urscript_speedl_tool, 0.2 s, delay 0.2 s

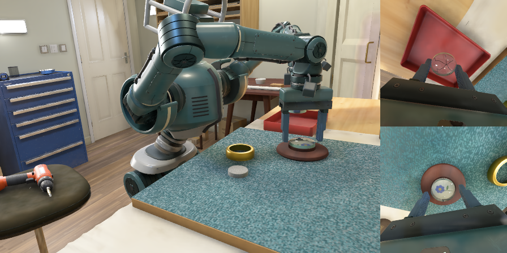R 265 249 667, -1 100 0, -100 -1 6, 72. L 351 244 947, 0 100 0, -32 0 -95, 58. Base. Camera 314, -2 30 95, 100 6 0

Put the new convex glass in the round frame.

speedl(in_tool([0.000, 0.002, -0.021, 0.00, 0.00, 0.00]), a=5) # right
rq_move(88) # right
speedl(in_tool([0.000, 0.000, 0.000, 0.00, 0.00, 0.00]), a=5) # left
rq_move(131) # left
set_base([0.000, 0.000, 0.00])
